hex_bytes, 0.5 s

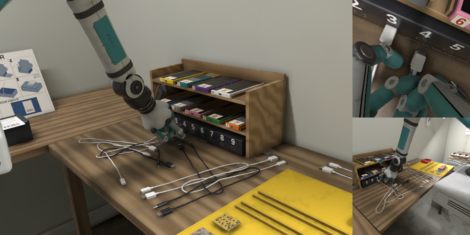R -43 439 1051, 44 80 42, 23 36 -91, 37, tips 0 -31 139, -21 7 89, 21 32 150, 11 3 116, 9 -8 114. Base. Camera 459, -2 34 94, 100 7 0

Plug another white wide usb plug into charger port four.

7D081A7186F876E5C2CB980080B7F18008008007E47B57DE800800800800800800800800800
